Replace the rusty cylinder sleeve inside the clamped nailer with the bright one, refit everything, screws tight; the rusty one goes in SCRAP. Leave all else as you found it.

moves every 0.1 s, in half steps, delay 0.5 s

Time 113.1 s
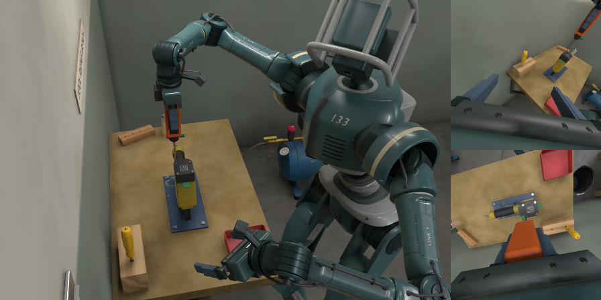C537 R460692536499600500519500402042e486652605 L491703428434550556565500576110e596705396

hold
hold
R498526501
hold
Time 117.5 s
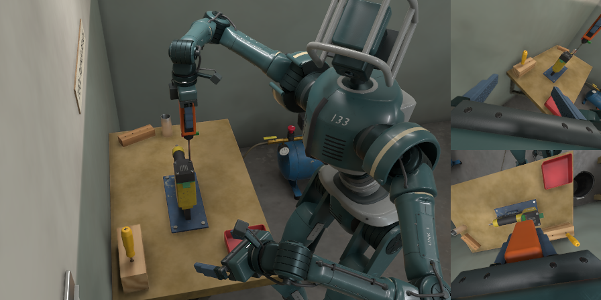C537 R470692538500600500519500402042e488652609 L491703428434550556565500576110e596705396

R496526501
hold
hold
hold
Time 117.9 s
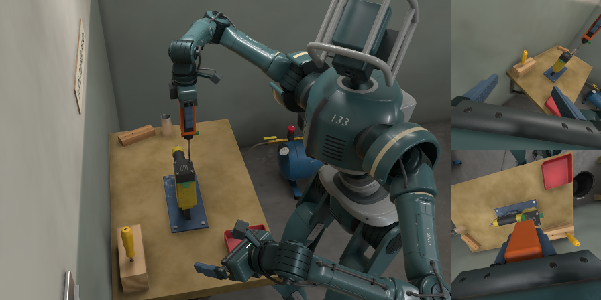C537 R470692538500600500519500402042e488652609 L491703428434550556565500576110e596705396

hold
hold
R498514499
R498502499
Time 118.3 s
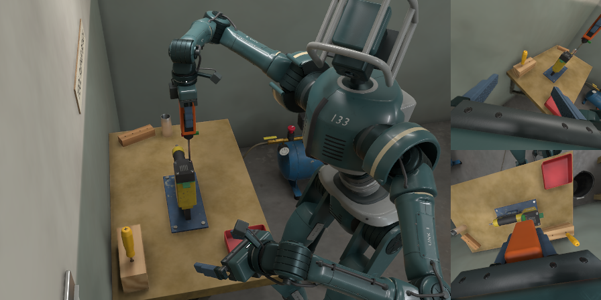C537 R470692538499600500519500402042e488652609 L491703428434550556565500576110e596705396

R498488493
R501478482
R508480465e494476471
R510492451e490474460
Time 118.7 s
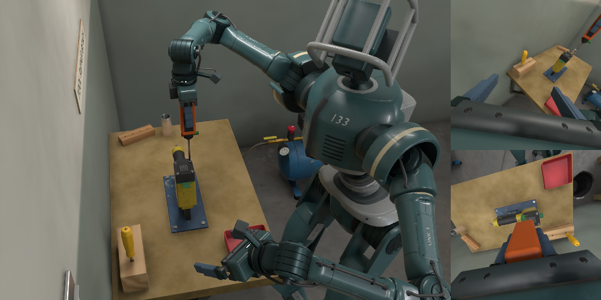C537 R470692538499600500519500402042e488652609 L491703428434550556565500576110e596705396

R508506457
R504516470
R501522488
R501524498
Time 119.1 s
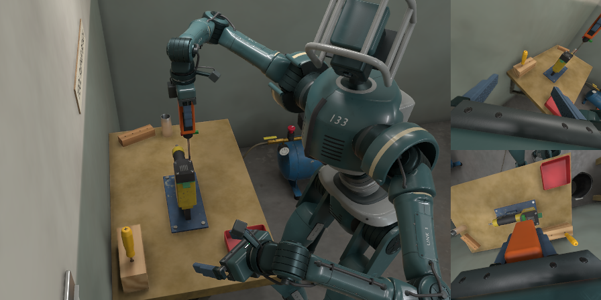C537 R470689535501600500519500402042e487649605 L490703428435551556565500576110e596705396

R502522501
R498520499
R498522499
hold
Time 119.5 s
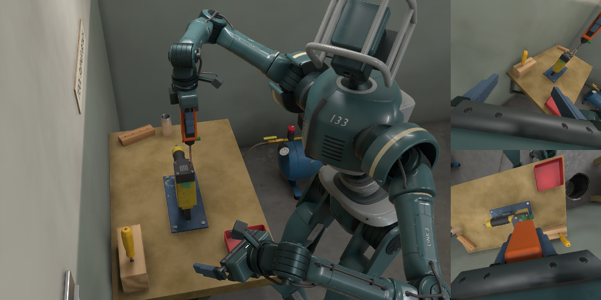C537 R471691527500600500519500402042e485648599 L490703428435550556565500576110e596705396

hold
hold
hold
hold
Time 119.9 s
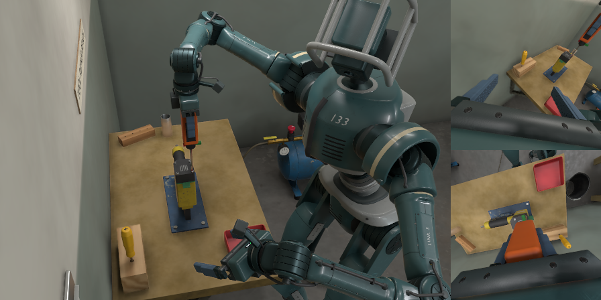C537 R472693527500600500519500402042e485649600 L491703428434550556565500576110e596705396

hold
hold
hold
hold
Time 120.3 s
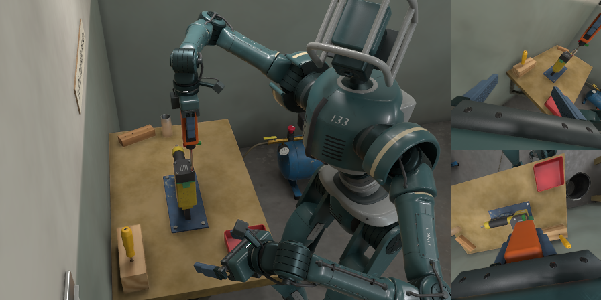C537 R472693527500600500519500402042e485649600 L491703428434550556565500576110e596705396

R496520499
hold
hold
hold
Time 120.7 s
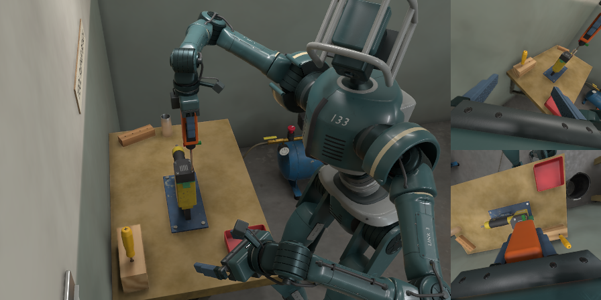C537 R472693527500600500519500402042e485649600 L491703428434550556565500576110e596705396

hold
hold
hold
hold
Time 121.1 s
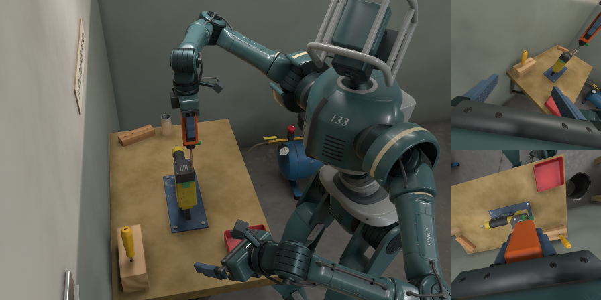C537 R472692527500600501519501402042e485649599 L491703428434550556565500576110e596705396

hold
hold
hold
R496522501
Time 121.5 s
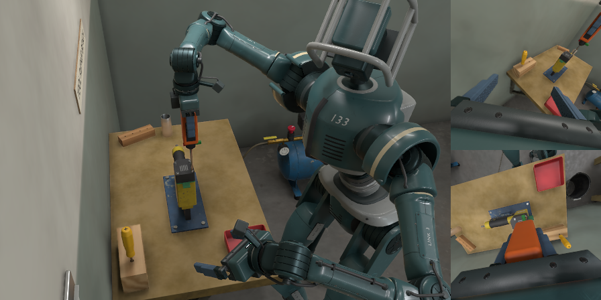C537 R472692527500600501519501402042e485649599 L491703428434550556565500576110e596705396

hold
hold
hold
hold
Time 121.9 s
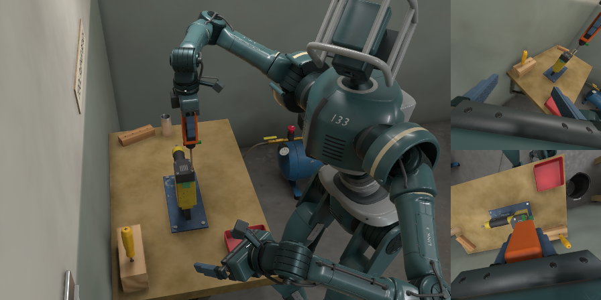C537 R472692527500600501519501402042e485649599 L491703428434550556565500576110e596705396

hold
hold
hold
hold
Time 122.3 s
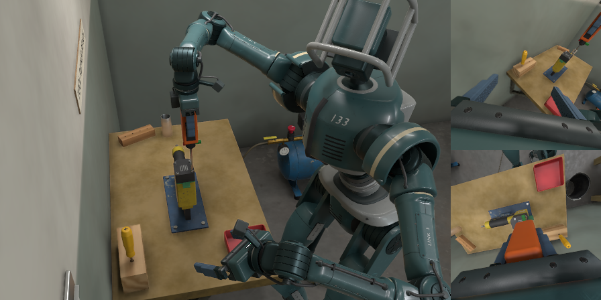C537 R472692527500600500519500402042e485649599 L491703428434550556565500576110e596705396

hold
hold
hold
hold
